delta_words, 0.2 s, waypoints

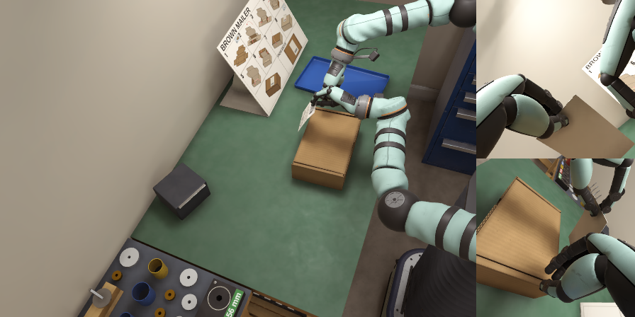R 171 874 833, -1 100 -2, -69 -2 -72, 8, tips 13 29 104, 18 50 105, 4 50 105. L 113 805 753, -73 62 30, 57 79 -23, 0, tips 14 -37 103, 18 -45 105, 5 -43 105. Base. Camera 996, -11 81 58, 99 13 0

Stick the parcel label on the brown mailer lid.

R left 1 near 2 close 1t500500500i500500500m500500500 L left 2 near 3 open 1t503479489i498520489m499512492
